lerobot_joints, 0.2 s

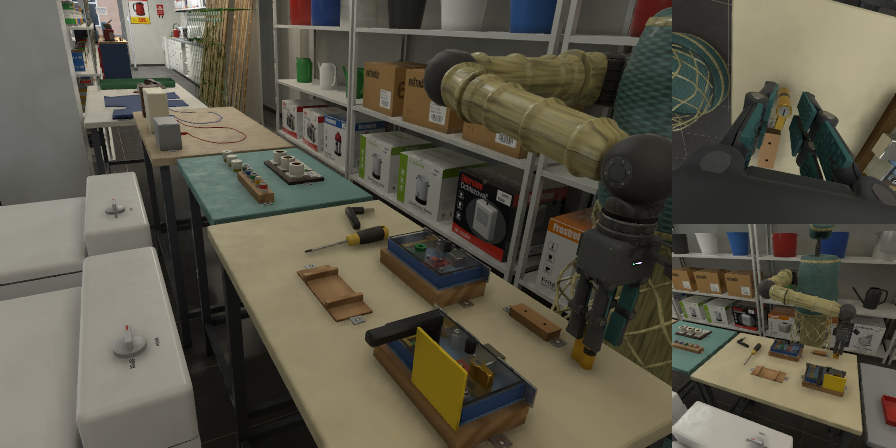R joints 92 0 83 87 93 83 0, 657 288 68, 0 1 -100, 100 -7 0, 27. Torso joints 639. Camera 1216 625 452, -38 -83 -40, -91 41 2
{"j1.pos": 92.4, "j2.pos": 0.2, "j3.pos": 83.0, "j4.pos": 86.9, "j5.pos": 92.8, "j6.pos": 82.8, "j7.pos": 0.4, "grip.pos": 24, "t1.pos": 639.0}

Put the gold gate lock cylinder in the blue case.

{"j1.pos": 92.4, "j2.pos": 0.1, "j3.pos": 83.0, "j4.pos": 86.8, "j5.pos": 92.8, "j6.pos": 82.8, "j7.pos": 0.4, "grip.pos": 24, "t1.pos": 639.0}
